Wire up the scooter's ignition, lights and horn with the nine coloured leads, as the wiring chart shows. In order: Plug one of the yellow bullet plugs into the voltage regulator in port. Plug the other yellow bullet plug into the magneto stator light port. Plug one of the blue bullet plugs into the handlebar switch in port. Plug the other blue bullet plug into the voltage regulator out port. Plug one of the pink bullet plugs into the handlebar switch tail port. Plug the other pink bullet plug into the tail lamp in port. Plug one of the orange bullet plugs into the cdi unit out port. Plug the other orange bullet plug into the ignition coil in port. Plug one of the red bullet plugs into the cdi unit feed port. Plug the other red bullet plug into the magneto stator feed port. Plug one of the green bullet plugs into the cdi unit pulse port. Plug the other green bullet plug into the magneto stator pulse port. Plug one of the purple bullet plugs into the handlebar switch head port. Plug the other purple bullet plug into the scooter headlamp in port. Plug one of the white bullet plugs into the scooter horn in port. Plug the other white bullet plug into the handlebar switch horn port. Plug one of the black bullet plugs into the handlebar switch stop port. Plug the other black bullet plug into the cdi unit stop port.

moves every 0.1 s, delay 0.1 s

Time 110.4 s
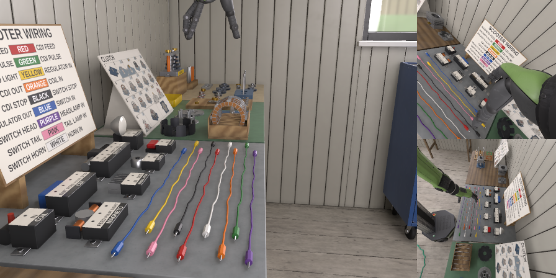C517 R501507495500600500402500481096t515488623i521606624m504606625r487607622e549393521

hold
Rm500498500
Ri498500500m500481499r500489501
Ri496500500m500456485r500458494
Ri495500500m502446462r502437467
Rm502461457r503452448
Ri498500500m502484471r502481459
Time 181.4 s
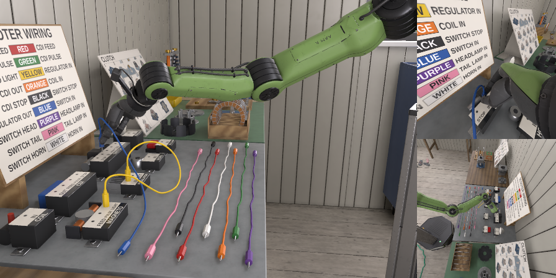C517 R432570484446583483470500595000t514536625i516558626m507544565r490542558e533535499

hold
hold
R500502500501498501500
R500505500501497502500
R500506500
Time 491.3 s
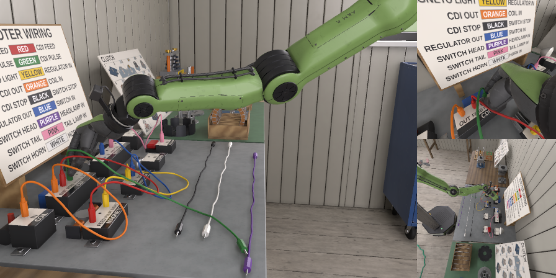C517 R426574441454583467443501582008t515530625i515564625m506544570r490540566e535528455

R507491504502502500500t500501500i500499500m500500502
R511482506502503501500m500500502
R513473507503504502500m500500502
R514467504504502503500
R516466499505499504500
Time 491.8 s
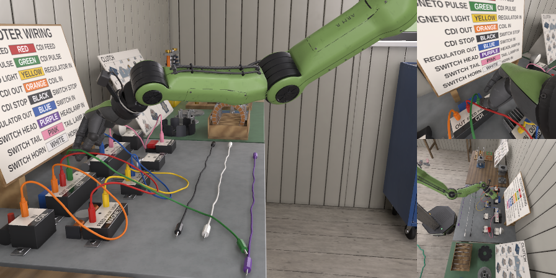C517 R431564444451583473447496585008t515531625i515563626m506544574r490540566e537530461

R523476492505494506500
R531487487506489507500
R537494483506486507500
R540496481505484506500
R540499480505483505500
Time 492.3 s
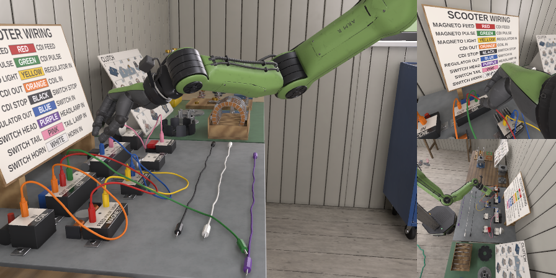C517 R446554439446579473435481574007t515531625i515563626m506544574r490540566e545530478

R539500480504483503500
R535502481503484502500
R531503483503486501500
R526503486502488500500
R521503489502491500500
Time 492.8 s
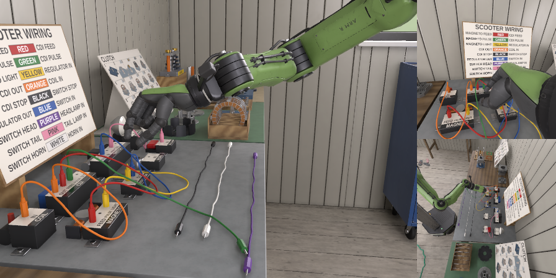C517 R465554430450579464419473552007t515531625i515563626m506544574r490540566e552523495

R512503494501495499500
R505502497
hold
hold
hold
Rt499495501i499506501
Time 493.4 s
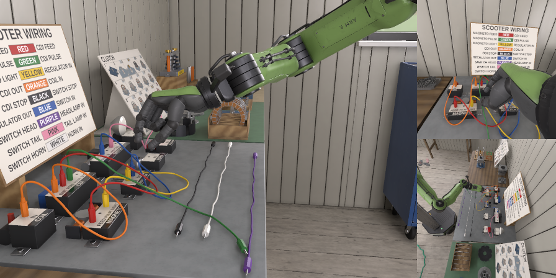C517 R470554428453580462416472546007t515531625i515563626m506544574r490540566e553520498

Rt499483502i499520502
Rt500469501i499533500
Rt500465498i500534497
Rt501475496i501521496
R500500500
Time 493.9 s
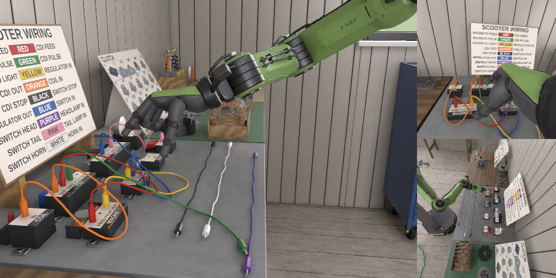C517 R470555428453580462416472546061t515496625i514601625m506544574r490540566e553520498

hold
Ri500501500
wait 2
B500500501
B502500511
B506500529
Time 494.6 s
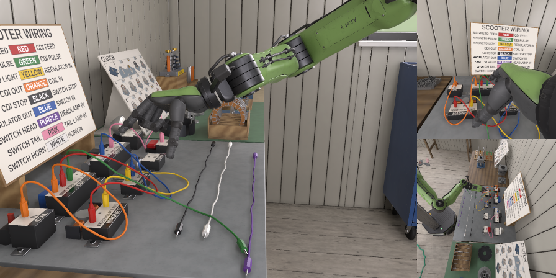C517 R469555428453580462416472546071t515488623i515606624m506544574r490540566e553520498

R499500498 B509500545
R499501496 B510500552
B509500548
R501499500500499500500 B507500535
hold
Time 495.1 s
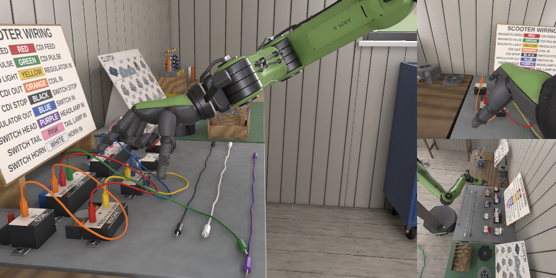C517 R468555398459580455410473533071t515488623i515606624m506544574r490540566e540521480

R501499504500500500500
hold
R500499501
hold
hold
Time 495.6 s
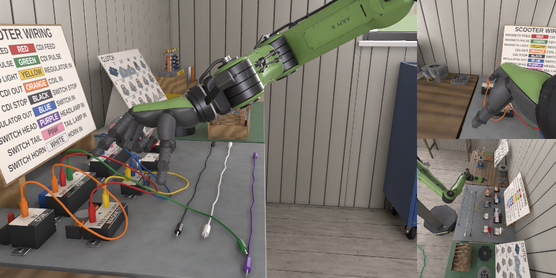C517 R468554394460580454409472531071t515488623i515606624m506544574r490540566e538519477

hold
R502501500500499500500t500502500i500499500
R511506499502496499500t500514501i500491501
R521512498503492498500t500516499i500488501
R531518497504488497500t500514494i500488499
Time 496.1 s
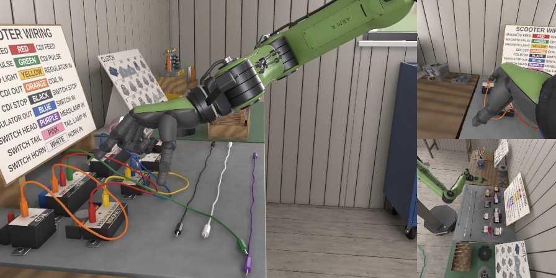C517 R470556394462580454408472528064t515493624i515601625m506544574r490540566e538519478

R539522497504485495500t500512487i500488490
R543526499504485493500t500511485i501486482
R544528501503486492500t501512489i501490485
R543528502502487491500t501512495i501491493
R541527503500488491500t501507498i501490499
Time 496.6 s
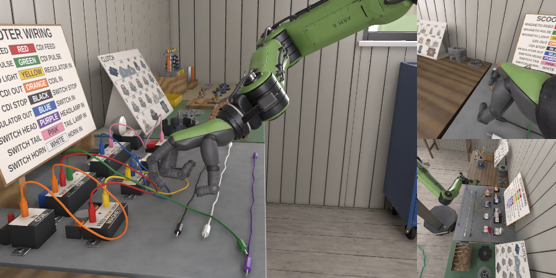C517 R490568393481586453402480503029t516517608i516578609m506544574r490540566e541514485

R537525505499489491500t500504499i501490500
R532522505499491492500t501505500i501495500
R527517505499493493500t499498500i500498499
R521513504498495494500t500504498i501492497m500500498r500500498
R512507502t500501500i500499500m500500501r500500501
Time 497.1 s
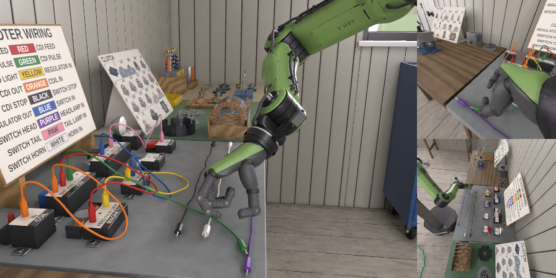C517 R510580394503587450401495485014t517526607i517567608m506544574r490540566e546514490

R504503501t501503500m500500501r500500501
Rt500503499i500498499m499500500r500501500
Rt500501500i500501500m499500500r500500499
Ri500501501m500500501r500499500
R500504500m501500501r500500501
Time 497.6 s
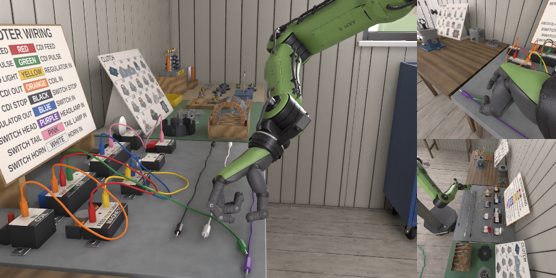C517 R513582395506586449401497483009t517529605i518563606m506543574r490541565e548514491

R500510499499500501500
R500514497498500501500
R501516496498500502500
R501517496
R501515497499500501500
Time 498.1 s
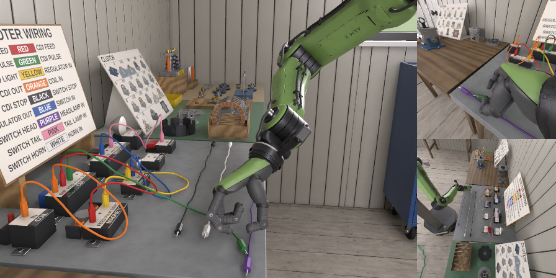C517 R513587394505585448402495483011t517529606i518565608m507543575r490541566e555524491

R500512498
R500509499
hold
R499504500500500500500t500499502
Rt499502502i500496500
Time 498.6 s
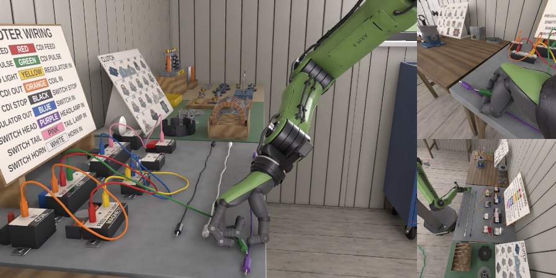C517 R513592393504584446402494483009t518530605i518565608m507543575r490541566e561531489

Rt499503502i500495500
Rt499498502i500495500
Ri501495500
Ri501495500
Rt499498502i501495500
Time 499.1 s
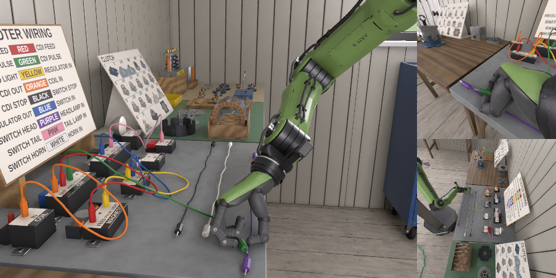C517 R513593393504584446402494483006t518530605i518559608m507543575r490541566e561531489

Ri500495500
Ri500495500
Rt499500502i500498499
Rt499505500i501495496m500500498r500500498
Rt500508498i502492494m500500497r500500497
